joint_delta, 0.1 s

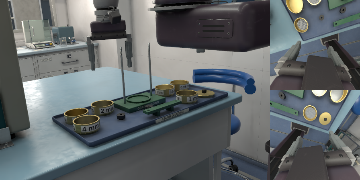R joints 3 12 37 120 0 11 -33, 319 -202 215, -1 0 -100, 50 -86 0, 94. L joints 2 14 34 121 0 10 -32, 326 199 215, 1 0 -100, -50 -87 0, 94. Torso joints 861. Base. Camera -347 617 351, 77 -57 -27, -61 -79 -6

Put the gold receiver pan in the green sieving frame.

R501504499496499502501500 L499504499496500503500500
